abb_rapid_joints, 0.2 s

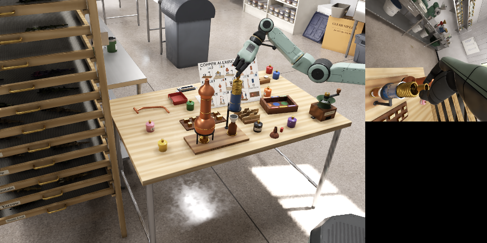R joints 13 73 51 41 -102 -88, 853 -40 401, 40 -3 -91, 9 100 1, 7, tips 20 37 149, 21 73 150, 8 54 75, -14 51 68. Torso joints 625. Base. Camera 560 1526 1133, 30 -78 -55, -93 -36 1
MoveAbsJ [12.9,73.1,51.0,41.4,-101.9,-88.4], vmax, fine, tool0;
g_MoveTo 7.4;
Set_thumb [19.5,36.7,148.9];
Set_index [21.0,72.8,150.2];
Set_middle [8.3,53.7,75.3];
Set_ring [-13.6,51.5,67.8];
Set_torso [624.9];
Set_base [0.0,0.0,0.0];

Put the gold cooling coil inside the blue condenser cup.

MoveAbsJ [12.9,72.3,51.8,41.3,-101.9,-88.4], vmax, fine, tool0;
g_MoveTo 0.0;
Set_thumb [20.6,48.6,145.9];
Set_index [23.1,61.7,147.2];
Set_middle [8.3,53.5,75.9];
Set_ring [-13.6,50.6,68.3];
